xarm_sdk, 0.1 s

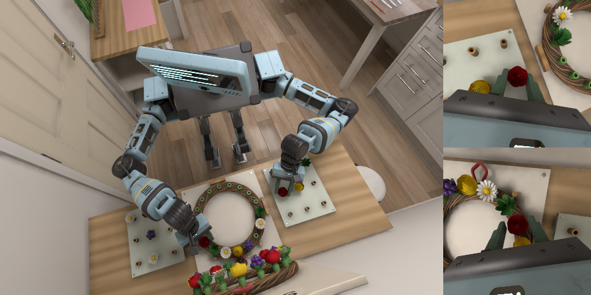R 696 -161 61, 37 18 -91, 43 -90 0, 48. L 577 172 48, 52 -24 -82, -42 -91 0, 36. Base. Camera 741 -23 910, -43 0 -90, 19 98 -10
right.set_servo_cartesian([696.0, -160.8, 61.3, 179.9, -24.3, 25.7])
right.set_gripper_position(368)
left.set_servo_cartesian([576.7, 172.1, 48.0, -179.7, -35.0, -24.8])
left.set_gripper_position(280)
base.move(0.0, 0.0, 0.0)

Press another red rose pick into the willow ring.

right.set_servo_cartesian([696.1, -160.9, 61.3, 179.9, -24.3, 25.7])
left.set_servo_cartesian([577.2, 172.0, 47.1, -179.6, -34.9, -24.9])
left.set_gripper_position(1)
base.move(0.0, -0.1, 0.0)
